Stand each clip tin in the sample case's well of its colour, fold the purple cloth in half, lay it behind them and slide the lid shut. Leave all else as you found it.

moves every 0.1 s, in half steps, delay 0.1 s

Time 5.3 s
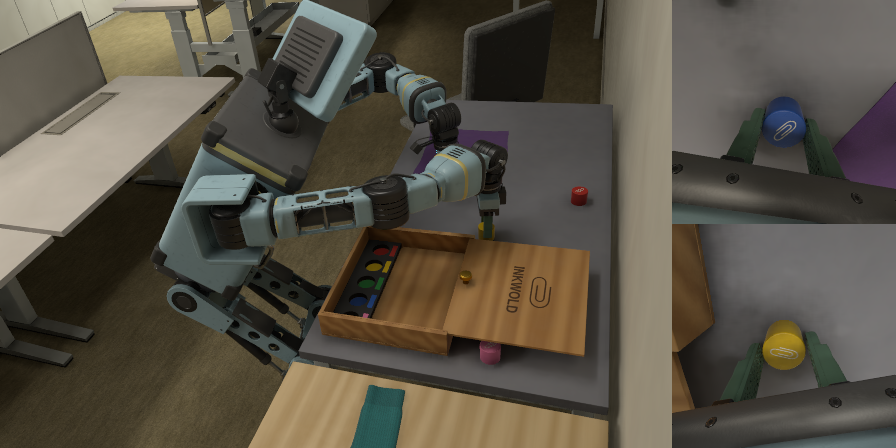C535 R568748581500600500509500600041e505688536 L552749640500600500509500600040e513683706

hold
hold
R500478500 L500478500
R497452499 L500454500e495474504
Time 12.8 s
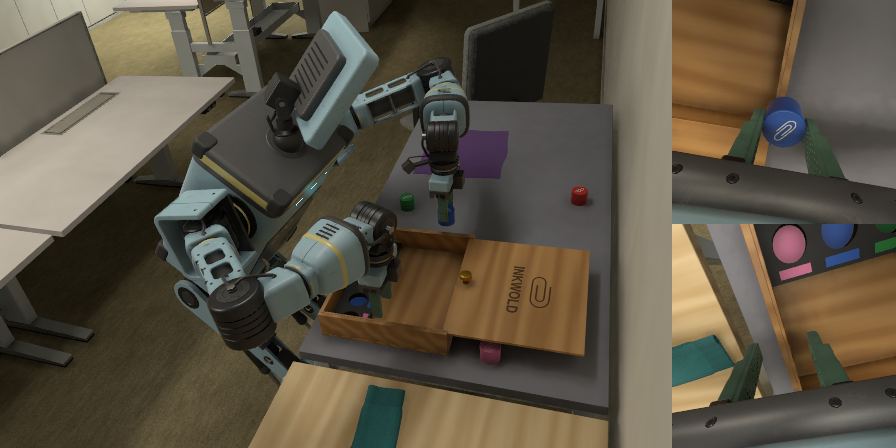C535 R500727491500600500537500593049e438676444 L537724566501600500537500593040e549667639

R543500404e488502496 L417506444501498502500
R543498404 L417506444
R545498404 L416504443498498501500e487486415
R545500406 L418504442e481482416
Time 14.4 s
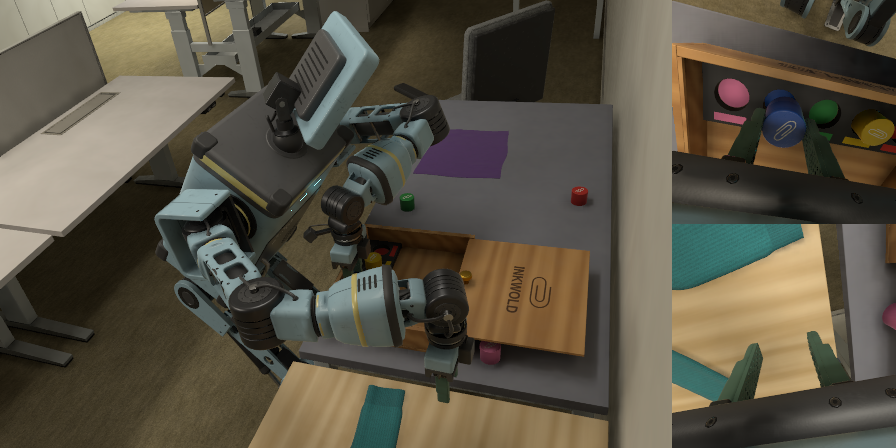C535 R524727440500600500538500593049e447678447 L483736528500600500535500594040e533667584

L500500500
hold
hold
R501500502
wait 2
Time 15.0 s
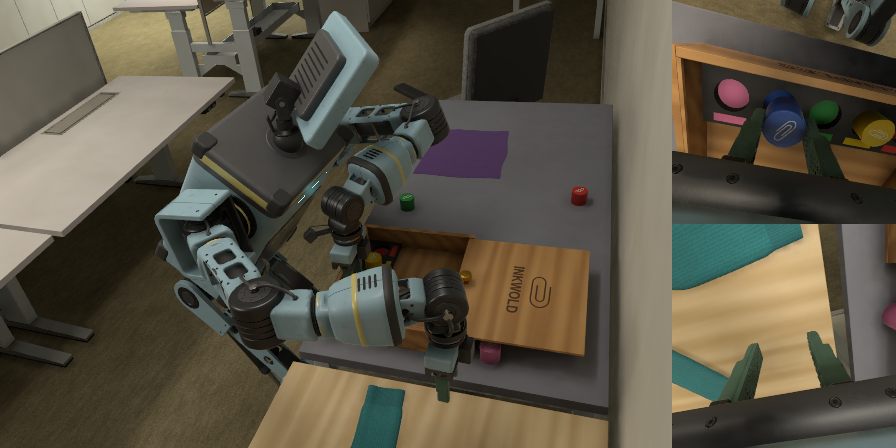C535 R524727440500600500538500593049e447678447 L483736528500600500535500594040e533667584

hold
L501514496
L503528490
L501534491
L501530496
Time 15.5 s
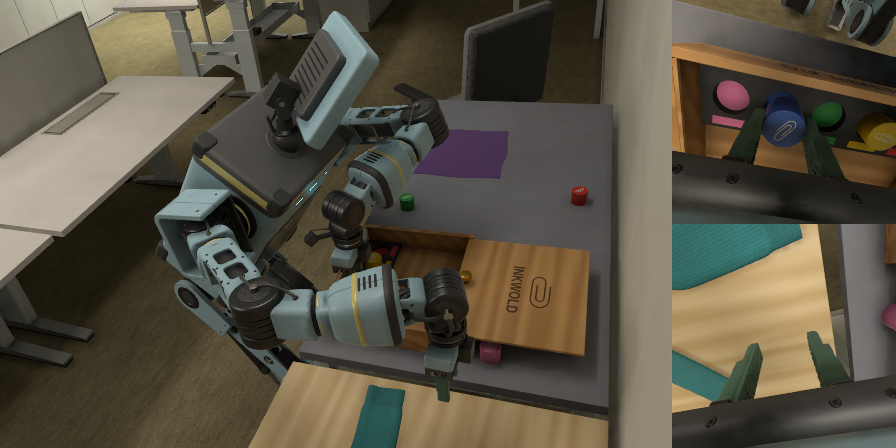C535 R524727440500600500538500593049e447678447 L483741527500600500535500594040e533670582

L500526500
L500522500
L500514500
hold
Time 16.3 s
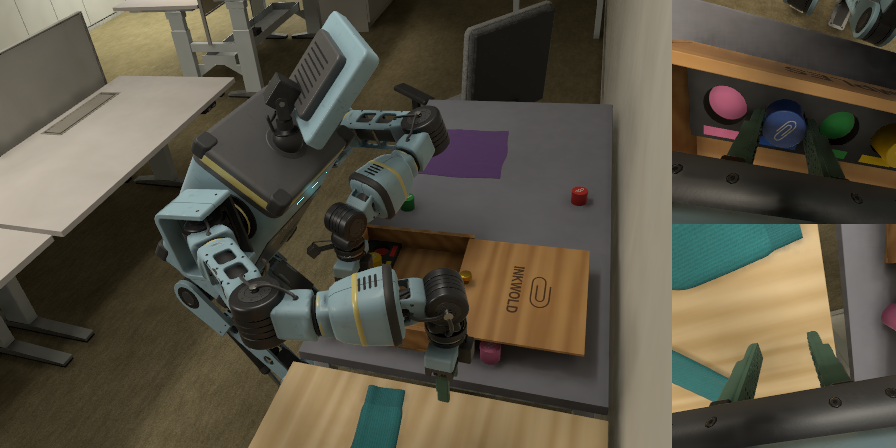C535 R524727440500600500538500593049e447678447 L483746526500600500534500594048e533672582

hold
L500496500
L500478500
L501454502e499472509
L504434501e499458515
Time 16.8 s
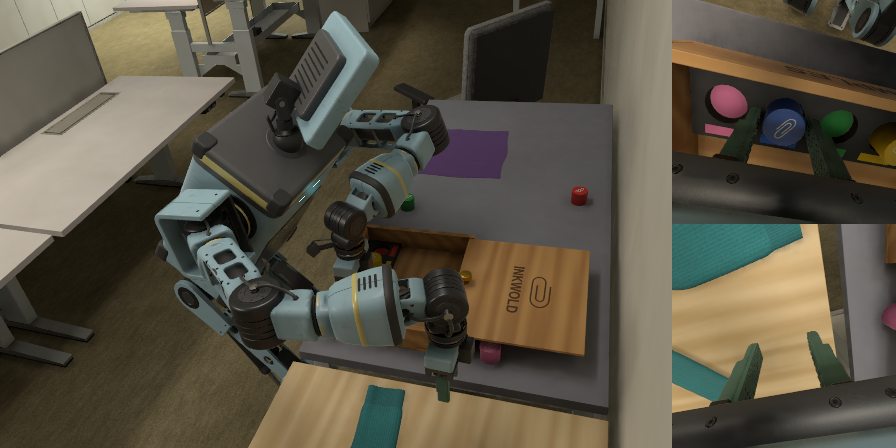C535 R524727440500600500538500593049e447678447 L483743527500600500534500594049e533669583

L514424497500502500509
L532440495500508500500
L553464494500514500500
L581486490500520500500
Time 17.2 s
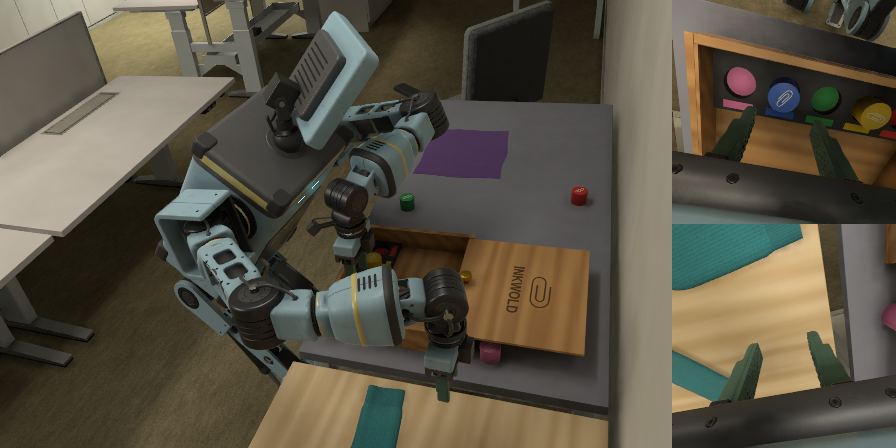C535 R524727440500600500538500593049e447678447 L487730526500600500537500593058e533664586

L600498490500526500500
L609502489500526500500
L611500489500526500500e521514531
L610500487502528499500e514510523
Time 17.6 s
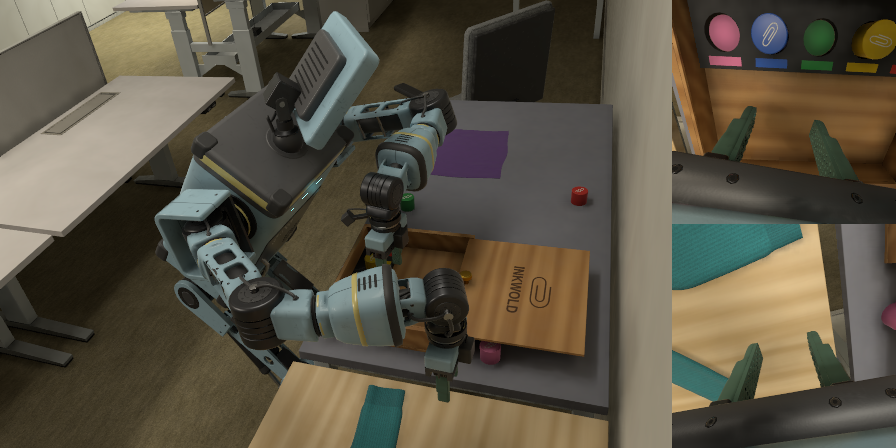C535 R524727440500600500538500593049e447678447 L511728524499600500554501584058e540668595

L608500487502528499500
L606502488499526498500
L604500489499524498500
L581500490499520498500
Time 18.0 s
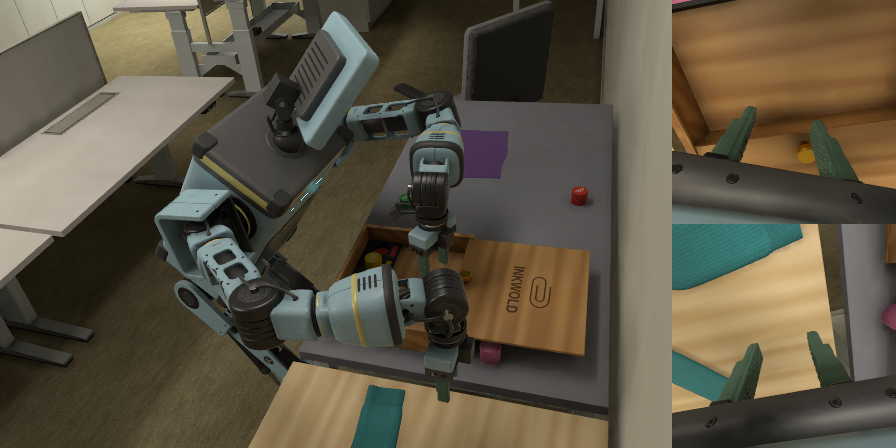C535 R524727440500600500538500593049e447678447 L535728522500600500570500571058e543672598

L557500493499516498500
L530500496
hold
L499500498500500500500
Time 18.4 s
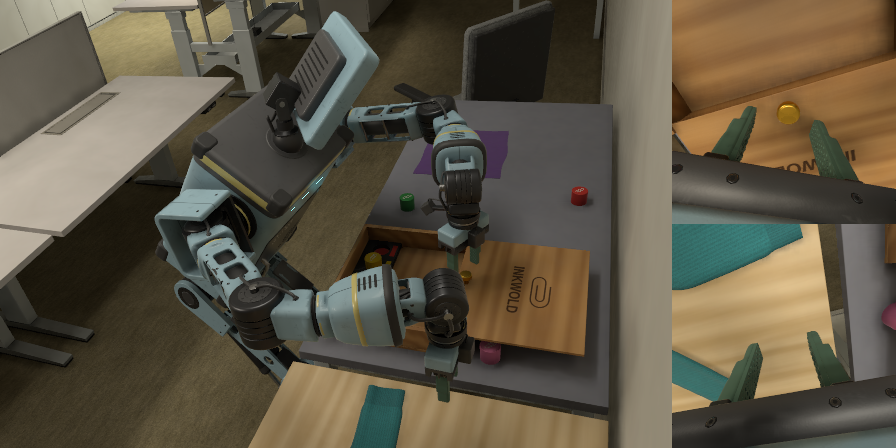C535 R524727440500600500538500593049e447678447 L546728521500600500576500564058e543673597

hold
hold
L501514502
L501528502500500500487
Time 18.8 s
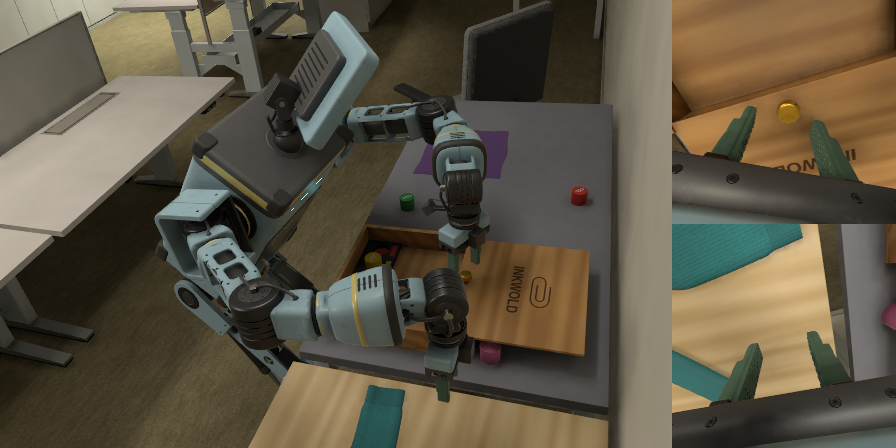C535 R524727440500600500538500593049e447678447 L546729521500600500577500564058e543674597

L501534502
L503530501
L503518501
hold
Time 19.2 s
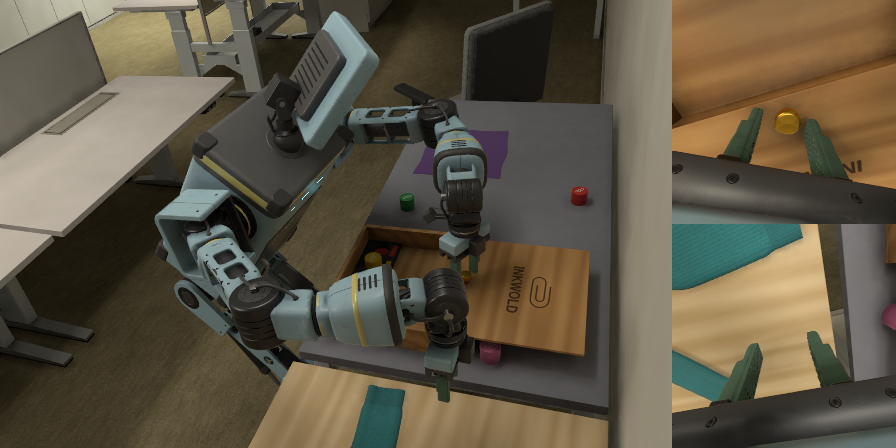C535 R524727440500600500538500593049e447678447 L546735521500600500577500564045e543677597

hold
L500500500500500500471
hold
hold
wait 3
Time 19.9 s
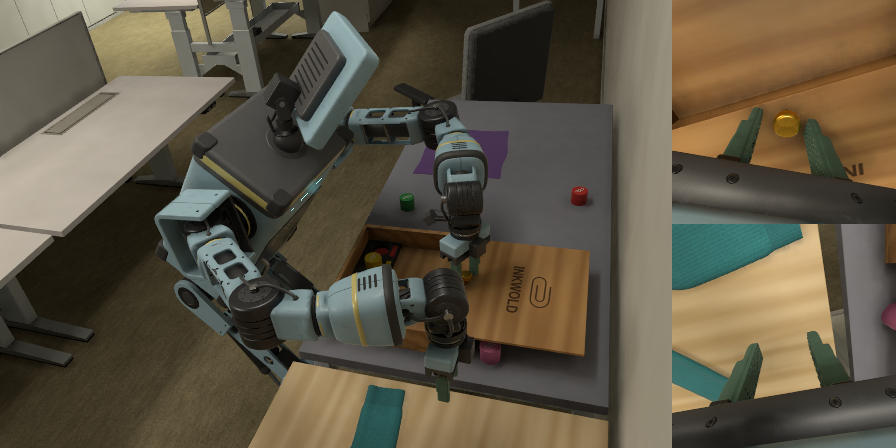C535 R524727440500600500538500593049e447678447 L546736521500600500577500564034e543677598

hold
hold
L493500498
L477500506
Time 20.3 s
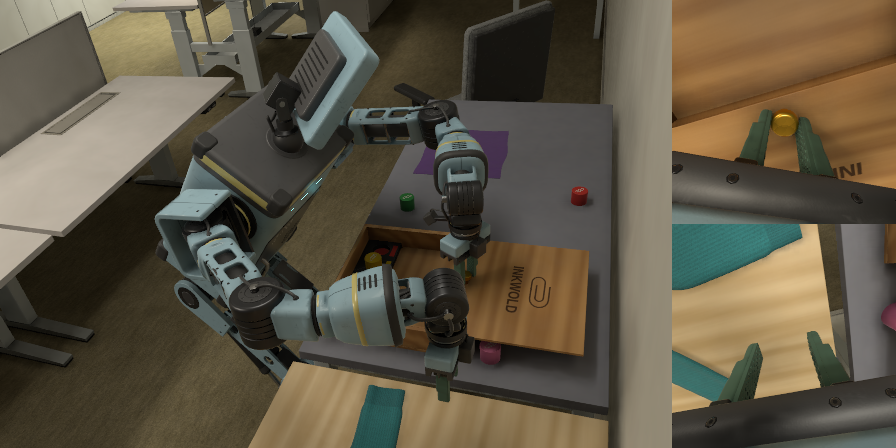C535 R524727440500600500538500593049e447678447 L546736522500600500576500565027e543677598

R503502503500500500521 L454500514
R513500519500506500500 L430500523
R524500538500514500500e524492513 L413500531e507482519
R540500560500522500500e540492522 L406502533e505482513
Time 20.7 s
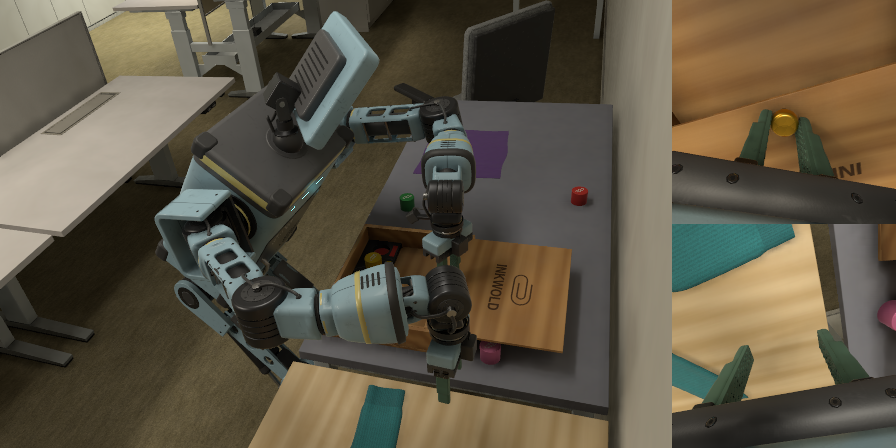C535 R527727444500600500542500591070e449678449 L532736526500600500576500565027e545675601

R553500577500528500500e549492531 L404502534e501488508
R558500588500530500500 L404502536e499490503
R560500587500530500500 L406502535e497490497
R557502584500532500500 L410502534e495492491
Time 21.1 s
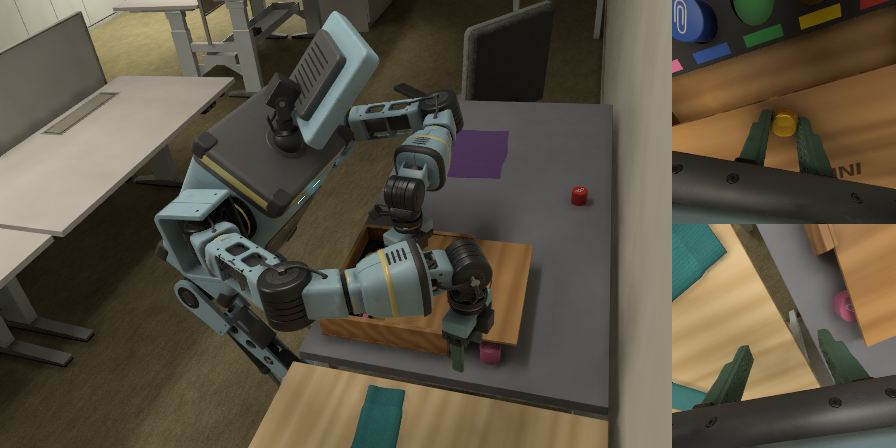C535 R539727462500600500561500579070e462676457 L512735533501600500576500565027e544672602

R554504581500532500500 L416502532e493494487
R544514565500526500500 L437502526e494494489
R534522549500518500500 L456502520
R521534531 L467502516
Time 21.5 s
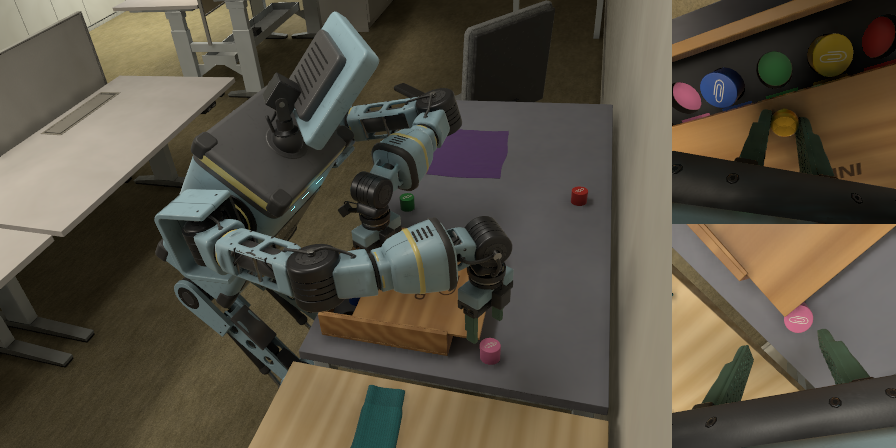C535 R549730477499600500576501565070e472677467 L497735539500600499576500565027e543670599

R510542518 L472504512
R504524505 L486504507
R503508501
hold
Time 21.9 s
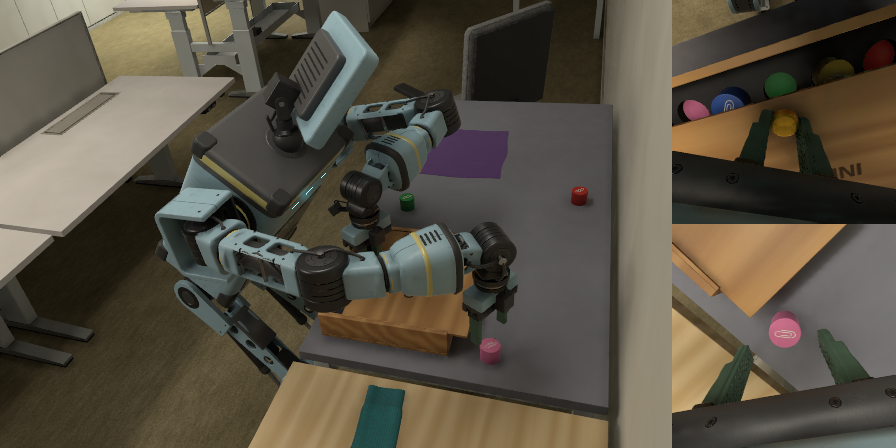C535 R550736479500600500576500565070e474680468 L493735540500600500576500565027e542670598

L501504504
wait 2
R500514500
R500528500
R501540497500502500500
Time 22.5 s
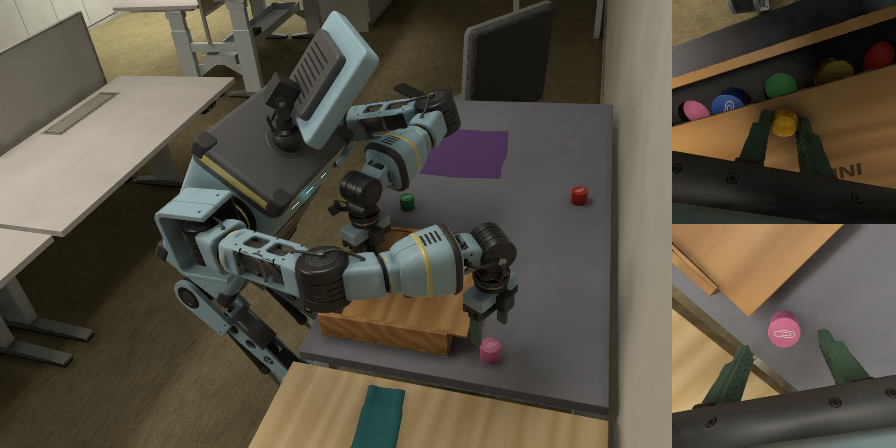C535 R550738479500600500576500565070e474682468 L493735540500600500576500565027e542670598

R501546497500502500487
R501544497
R502534499
R502518499
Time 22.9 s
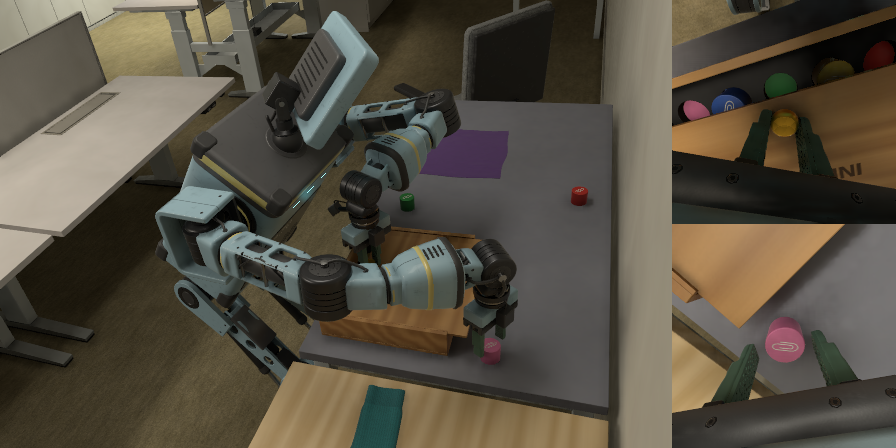C535 R550747479500600500577500564057e474687468 L493735540500600500576500565027e542670598

hold
hold
R500498500500500500471
hold
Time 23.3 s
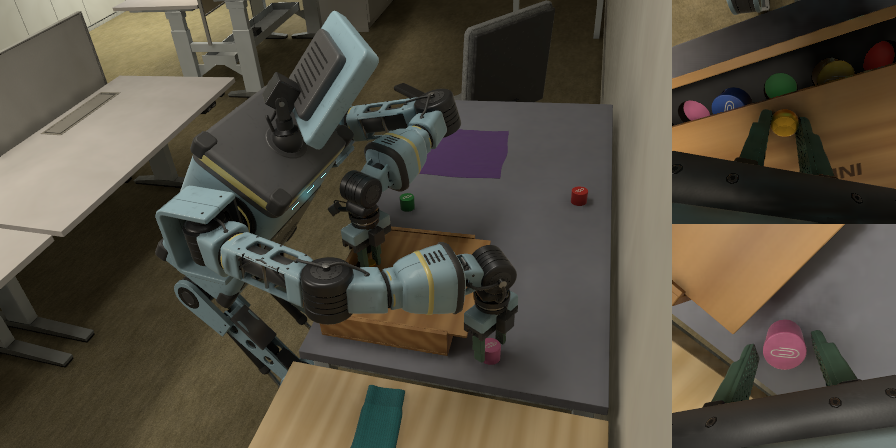C535 R551748479500600500576500564057e474688468 L493735540500600500576500565027e542670598

R501500502
hold
hold
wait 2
R500480500
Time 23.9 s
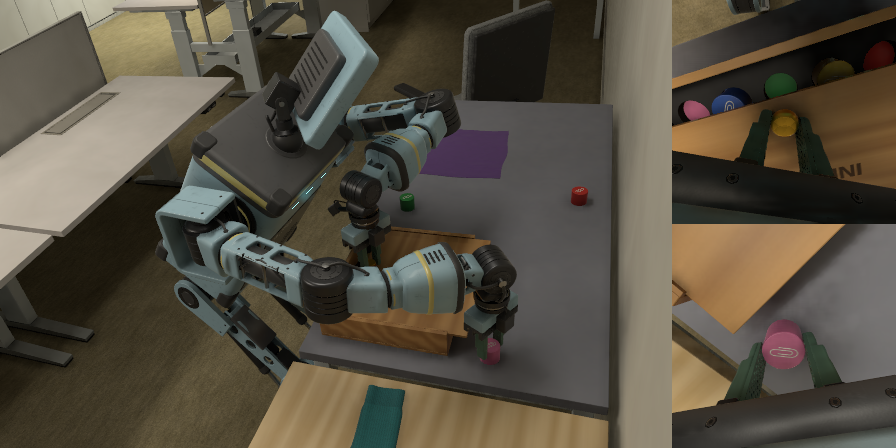C535 R551748479500600500576500564041e474687468 L493735540500600500576500565027e542670598

R500456500
R495430498e492460494
R485420493e483454487 L507502502
R466428482e471460472 L523502494
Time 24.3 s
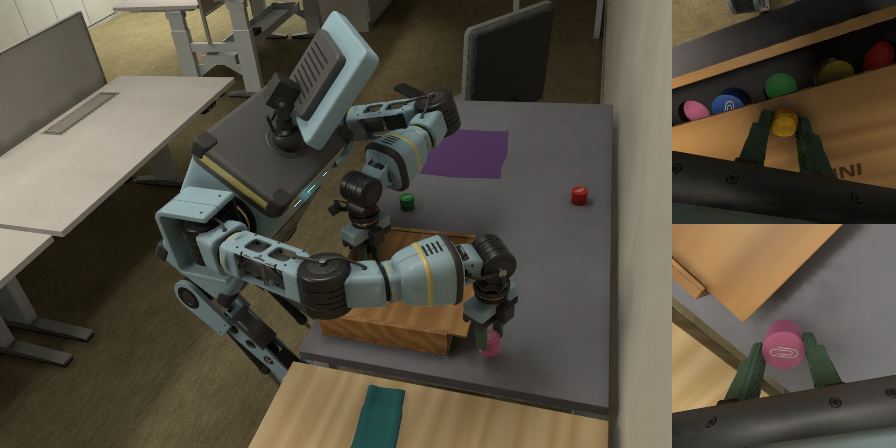C535 R550737478500600500576500564041e472680467 L493735540500600500576501565027e542670598

R448448472e448468455 L548502485
R428472459 L572502475
R416490453 L589502469
R411498453 L596502466
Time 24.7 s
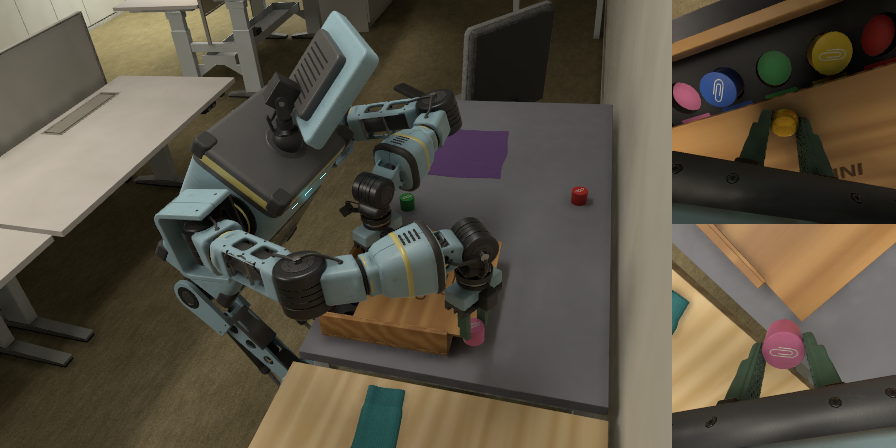C535 R537727471500600500577500564041e458676454 L504735536499600500577501564027e544672602

R416500455 L597502464e506508511
R432500464 L597500464e501504502
R453500474 L596500464e498506494
R476502485 L590500466
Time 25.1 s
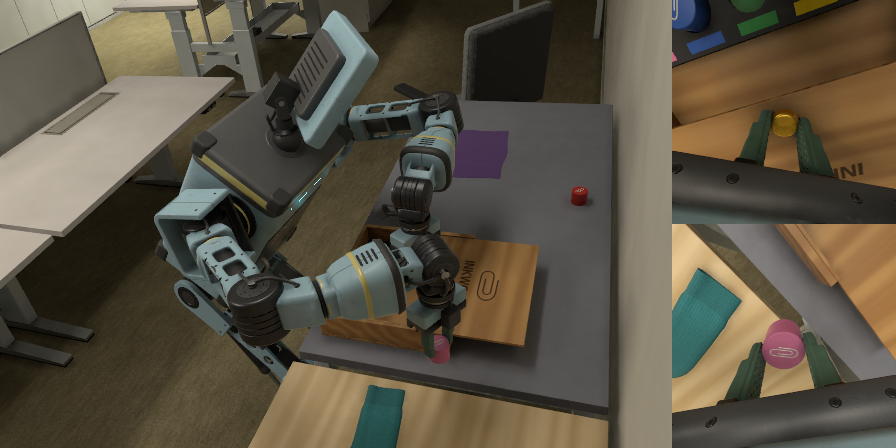C535 R520727462500600500577500564041e443677446 L525736529499600500577501564027e545674602

L584500466
R500500500 L565500473
L544500480
L531500485
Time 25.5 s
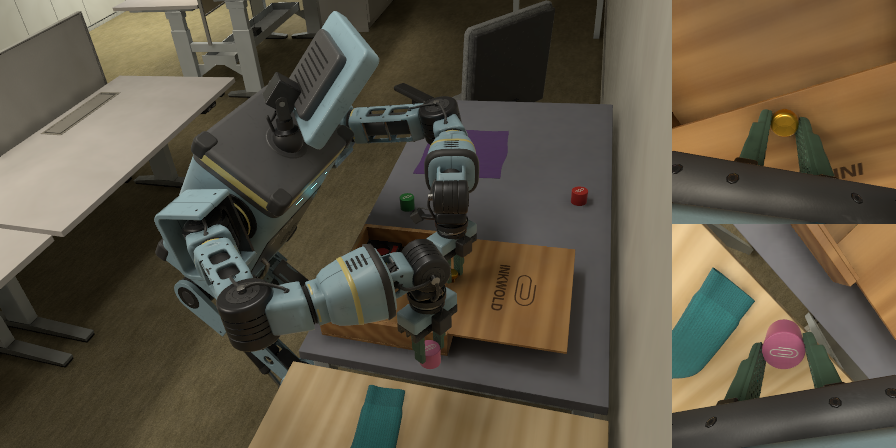C535 R518727461500600500576500564041e442677445 L540736524499600501577500564027e544676599

L527500486
L516500490
hold
hold
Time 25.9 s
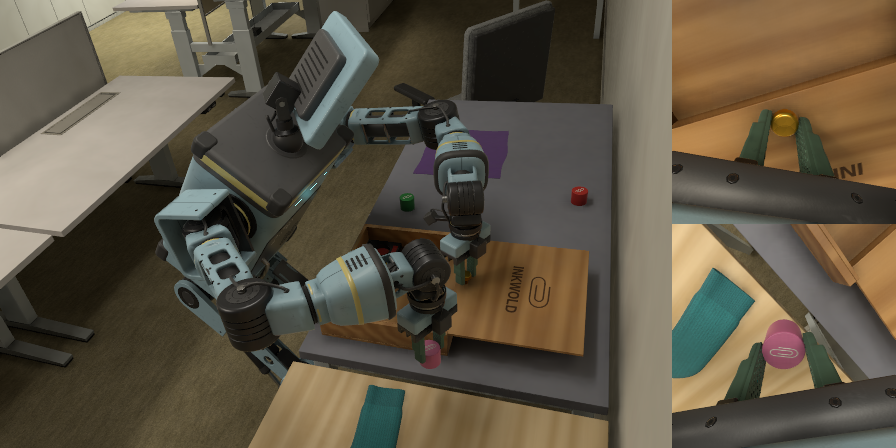C535 R518727461500600500577500564041e442677445 L546736522499600501577500564027e543677597

R500490500 L499500496499500498518
R500482500 L499496496
R500476500 L497484499
R500478500 L498470501
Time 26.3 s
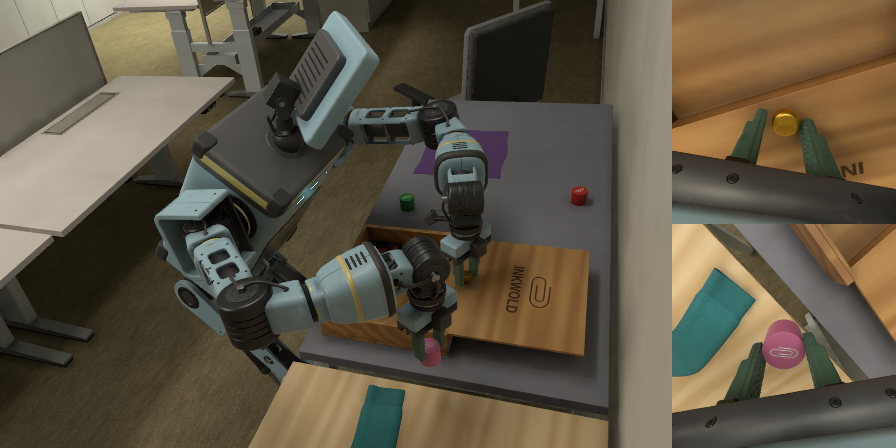C535 R518725461500600500577500564041e442676446 L546735521500600500577500564045e543676597

R500486500 L498464501
L500464500
L500478500
hold
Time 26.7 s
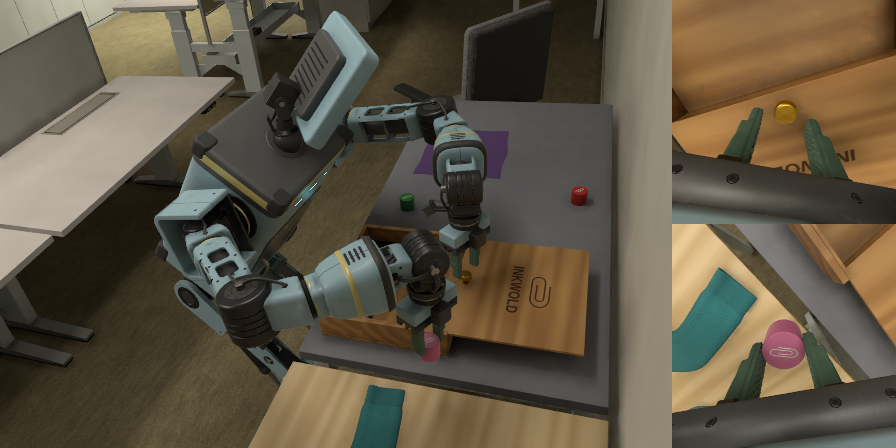C535 R518722461500600500577500564041e443675446 L546728521500600500577500564045e543673597

hold
hold
B499502499
B498505496
B496509493
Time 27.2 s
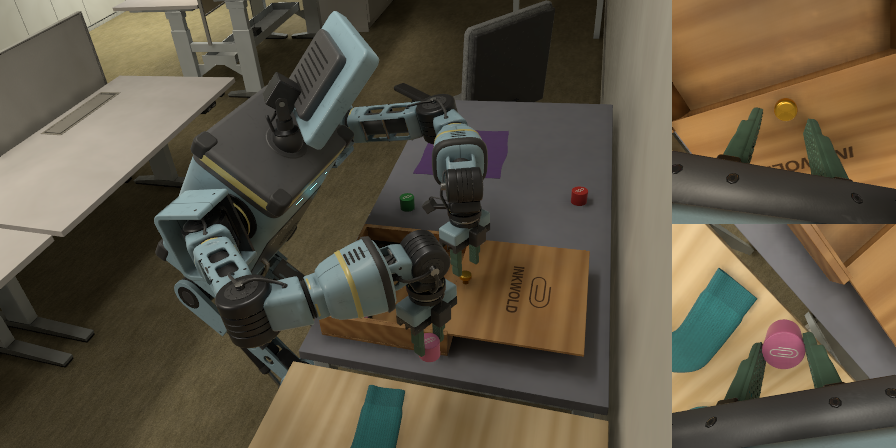C535 R518722461500600500577500564041e442675446 L546728521500600500577500564045e543673598

B495513490
B494517487
B493521484
B491524482
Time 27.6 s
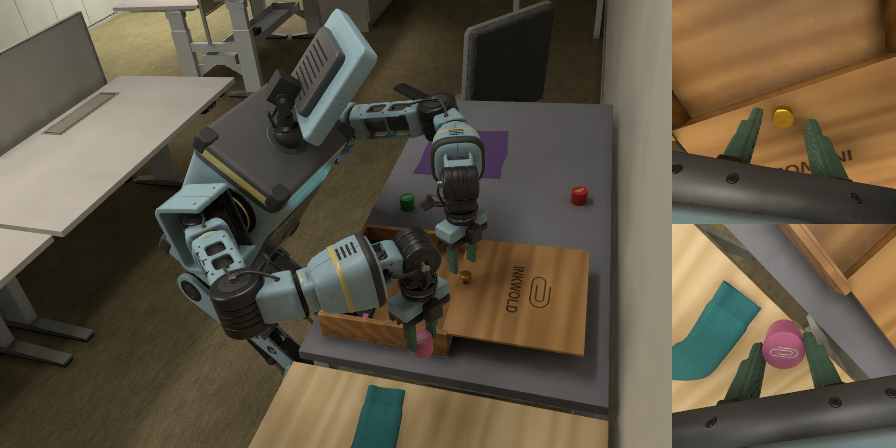C535 R514722465500600500579500561041e438675454 L544728524500600500579500561045e544673601

B490526480
B489528478
B489531476
B488534474
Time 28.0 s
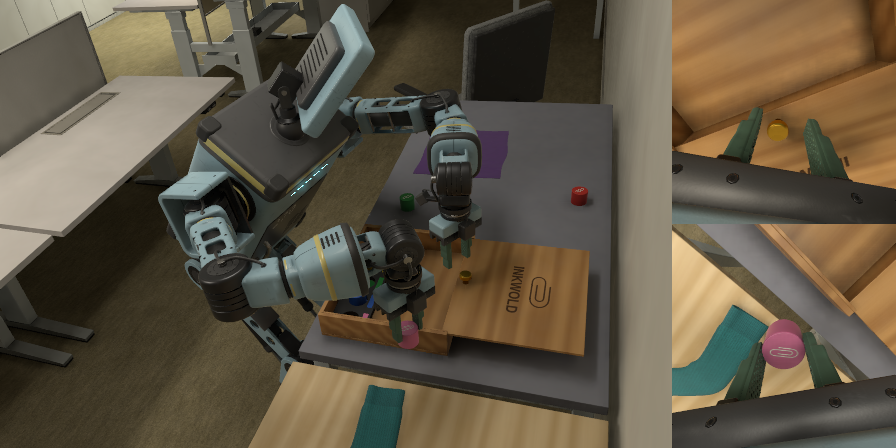C535 R507722472500600500583500555041e430675466 L542728529500600500583500555045e547673606

B487535473
B487536472
B487537472
B486538471
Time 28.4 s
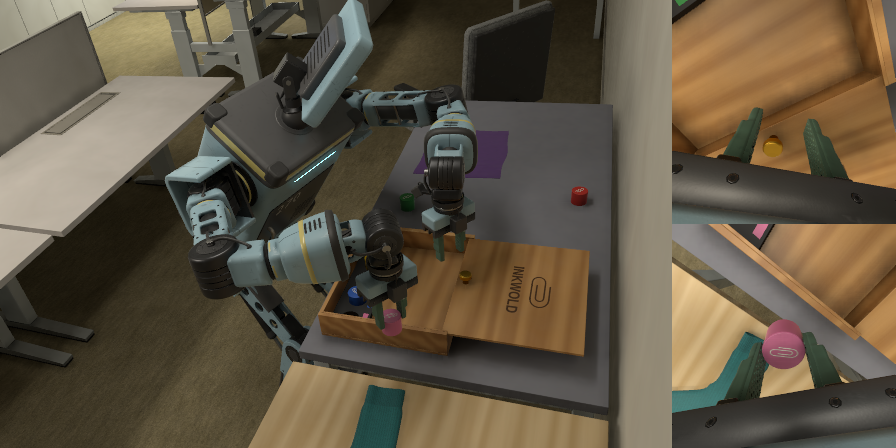C535 R500722482500600500588500548041e423675482 L539728536500600500588500548045e551673611

B486539471
B486538471
B487537471
B487536472
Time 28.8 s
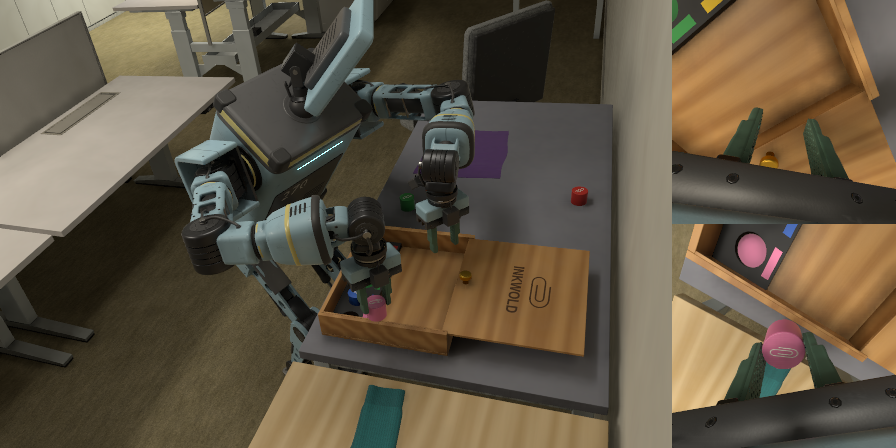C535 R493722494500600500592500540041e416675500 L537728543500600500592500540045e555673617

B487535473
B488534474
B488532475
B489529477
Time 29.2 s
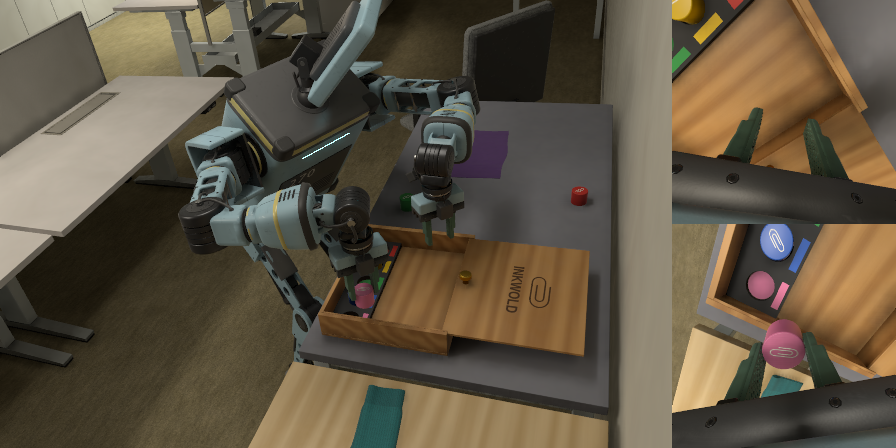C535 R488722504500600500595500532041e411675517 L535728550500600500595500532045e560673622

B490526480
B492524482
B493520485
B493517487
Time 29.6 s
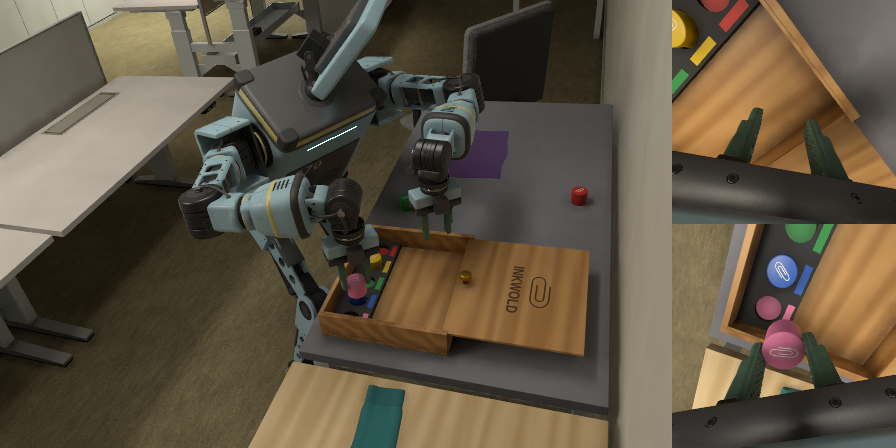C535 R485722511500600500596500527041e409675529 L535728555500600500596500527045e563673626

B494514489
B496510492
B498506496
hold
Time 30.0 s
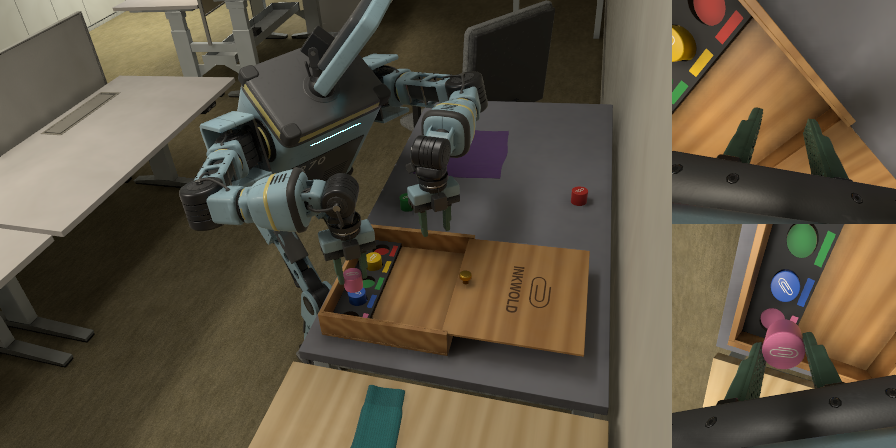C535 R483722515500600500597500525041e408675534 L535727557500600500597500524045e564673627

hold
hold
hold
hold
R488512496500506500500
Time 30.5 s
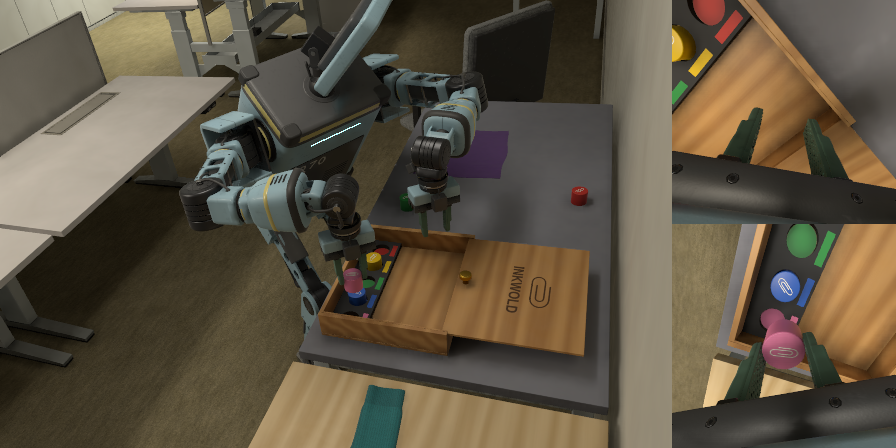C535 R483722515500600500597500525041e409675534 L535728557500600500597500524045e565673627

R474526492500510500500
R469542492500510500500
R474552492500510500500
R485554495
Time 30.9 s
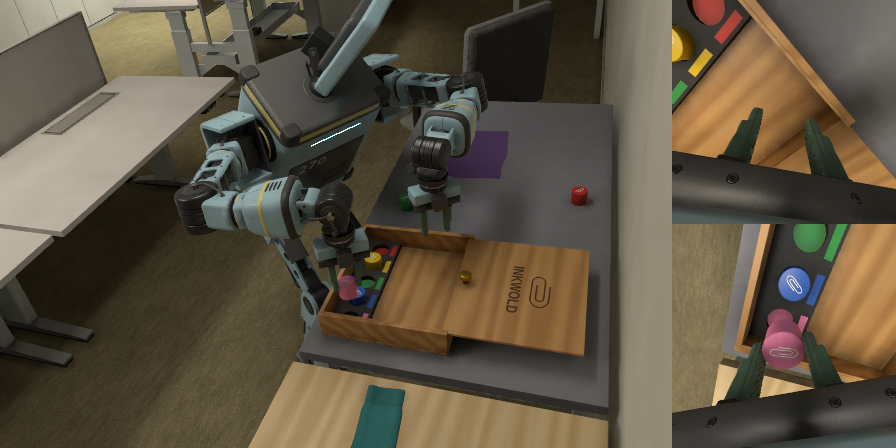C535 R478729513500600500598500518041e403679534 L535728557500600500597500524045e565673627

R495542498
R498522501
hold
R500500500
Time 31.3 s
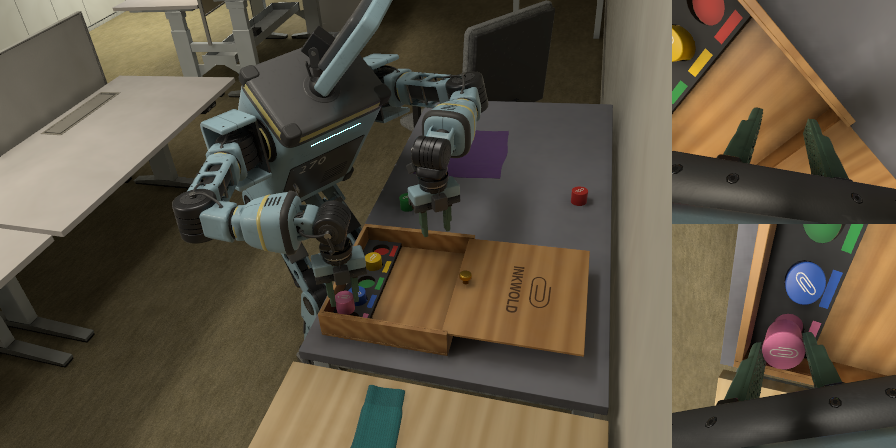C535 R477737513500600500599500517041e402682534 L535728557500600500597500524045e565673627

hold
R502502499
R505514496
R508526493
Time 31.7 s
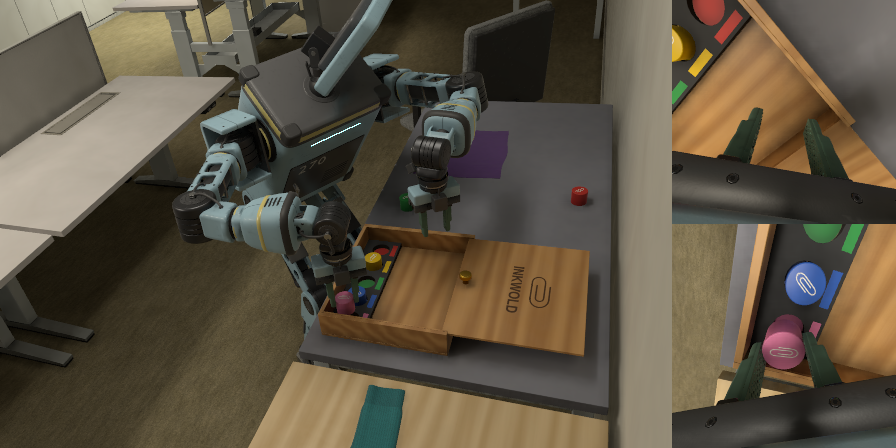C535 R477738513500600500599500517041e403682534 L535728557500600500597500524045e565673627

R507530495
R502530499e502506499
R500528500e502504499
R500522500
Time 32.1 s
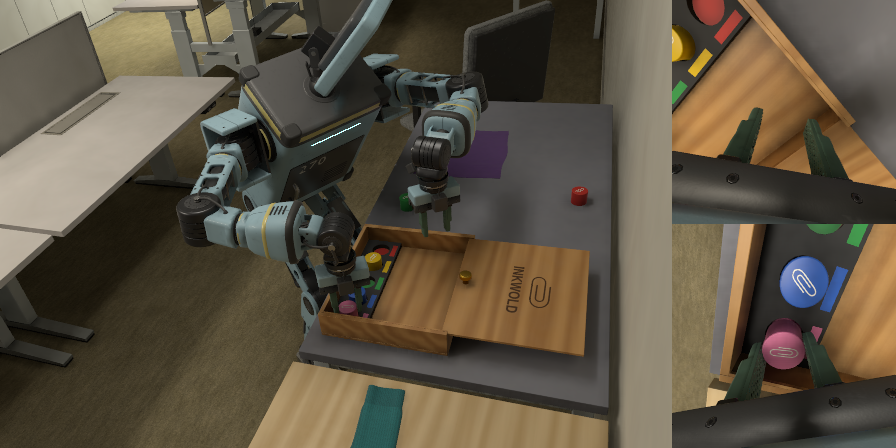C535 R478744512500600500599500517041e404684533 L535728557500600500597500524045e565673627

hold
R500504500
hold
hold
R500502500500500500510 L520500510500494500525
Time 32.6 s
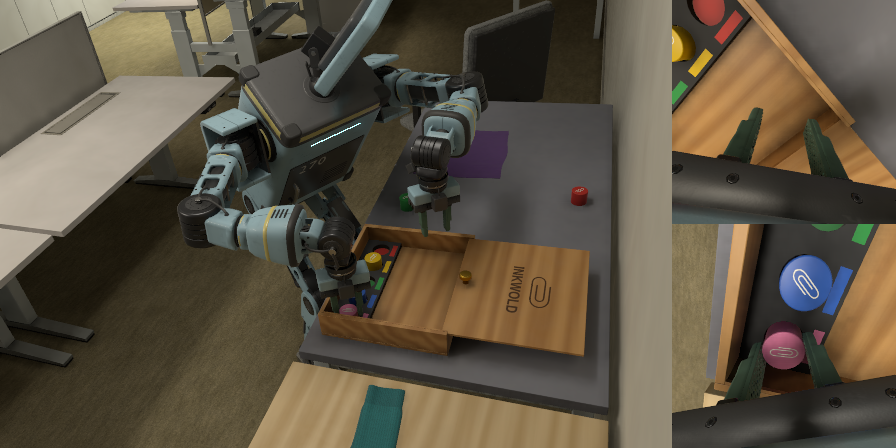C535 R478746512500600500599500517041e404685533 L535728557500600500597500524045e565673627

R500498500500500500508 L543500521500488500500
R500478500 L569500533500482500500
R500454500 L585500542500478500500
R501432504 L595498547500474500500
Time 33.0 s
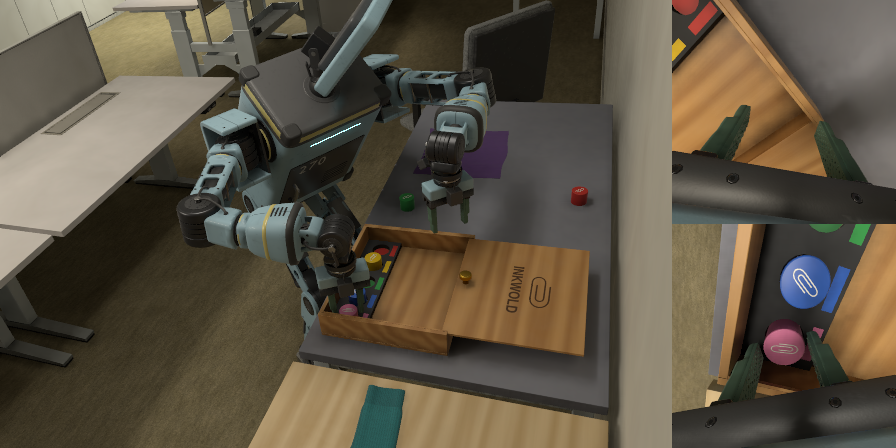C535 R478741512500600500599500517049e404683533 L548728564500600500593500537070e574673636

R507422513500500500521 L598500548500474500500
R513436531500498500500e503484501 L598500548500474500500e545498563
R521462554500496500500e511474502 L598500548500474500500e538496561
R529484577501494502500 L597498546500474500500
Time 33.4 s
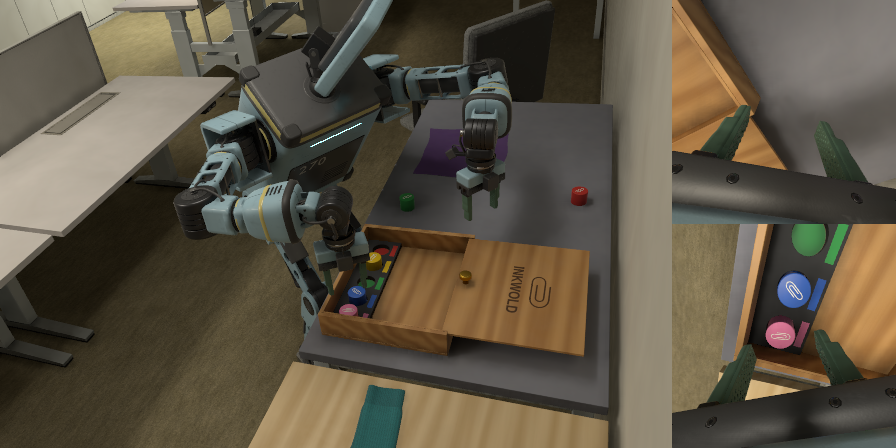C535 R481728519500600500598500518070e405678534 L570728575500600500584500554070e584673650

R537492593501494502500 L598500548500474500500
R540502601501494502500 L599502548500472500500
R540502601500492500500 L597500546500474500500
R540500601502492499500e546486503 L595498547500474500500
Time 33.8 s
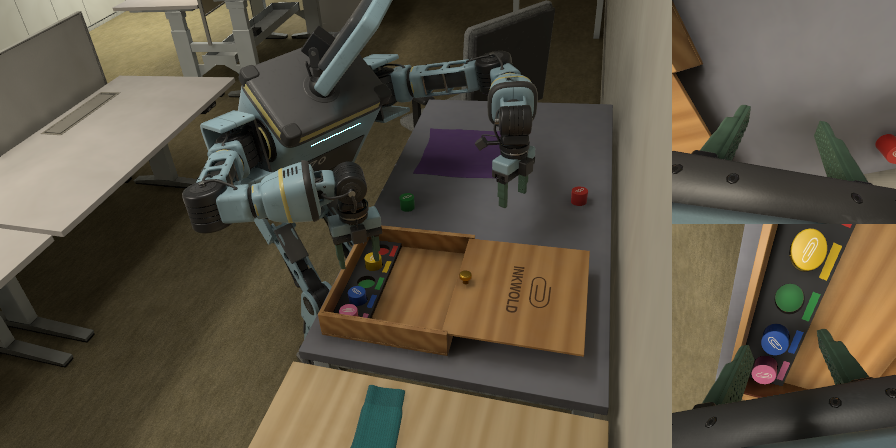C535 R489727540499600499597501523070e412676534 L591728586500600500571500570070e590675662

R540500601502494499500 L597498546500474500500
R542500600500494500500 L597500546502474499500
R542500600500492500500 L597500546502474499500
R539500599502492499500 L597498546499474498500e506496523
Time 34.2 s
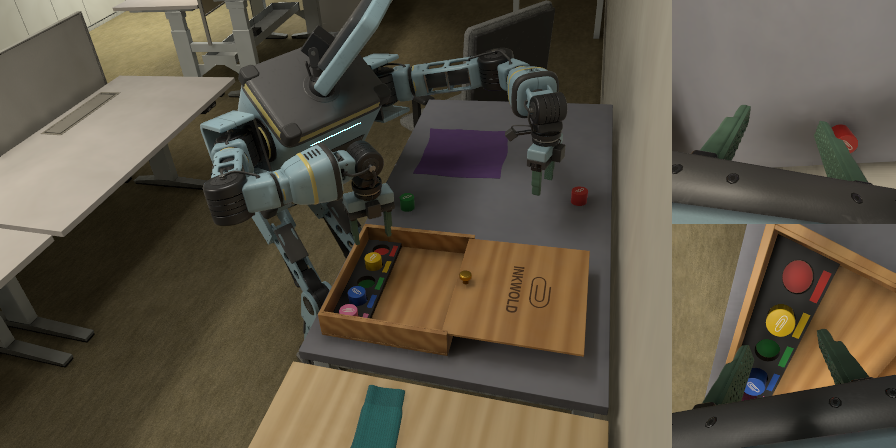C535 R498727563499600499596501528070e425673535 L613728596500600501555500583070e593676670

R540500601502494499500 L595500547499474498500
R540500601500494500500 L584502540499472498500
R540500601500494500500e582482533 L569512533500474500500
R541500598502494499500 L555528525500484500500
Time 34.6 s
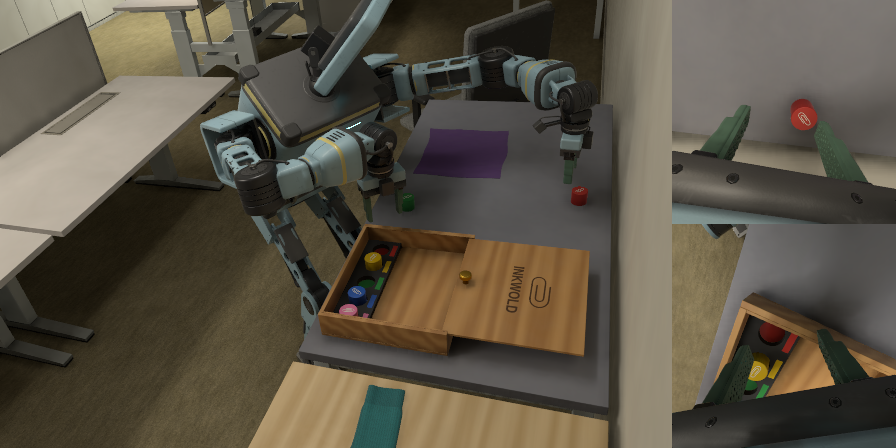C535 R506727585499600500594501533070e443671541 L631729606500600500537500593070e594677672

R539498599502492499500 L543546521
R540498601500492500500 L526552512
R542500600500494500500 L510548505
R538504597502492499500 L502528499
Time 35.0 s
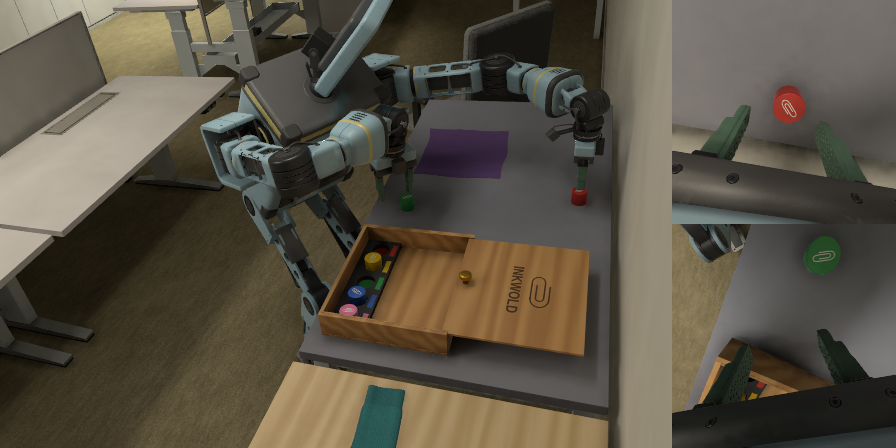C535 R514727605499600500593501537070e457670549 L637738609500600500535500594070e594681672

R536510589501492497500 L499508498
R529528570499494498500
R520546550e538514535
R509554526
